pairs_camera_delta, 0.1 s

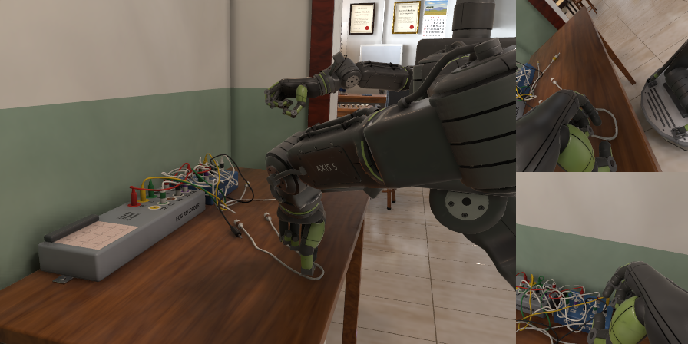R 49 -156 1138, -51 83 -23, -86 -46 23, 13, tips 17 27 106, 17 67 108, 6 44 75, -10 40 66, -22 39 60. L 84 156 704, -2 97 23, -21 22 -95, 13, tips 17 -27 107, 17 -67 108, 6 -43 74, -10 -40 66, -21 -39 59. Base. Camera 333, 1 -97 -23

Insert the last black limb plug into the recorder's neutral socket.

R: position x=+0 y=+0 z=+0 rotation rx=-0.1 ry=+0.0 rz=+0.0 grip=+1 thumb thumb_x=+0 thumb_y=+0 thumb_z=+0 index index_x=+0 index_y=+0 index_z=+0 middle middle_x=+0 middle_y=+0 middle_z=+0 ring ring_x=+0 ring_y=+0 ring_z=+0 little little_x=+0 little_y=+0 little_z=+0 | L: position x=-4 y=-27 z=+4 rotation rx=+0.0 ry=-1.2 rz=-0.5 grip=-1 index index_x=+0 index_y=+1 index_z=+0 middle middle_x=+0 middle_y=+0 middle_z=+0 ring ring_x=+0 ring_y=+0 ring_z=+0 little little_x=+0 little_y=+0 little_z=+0 | base forward=+0 left=+0 turn_left=+0.0
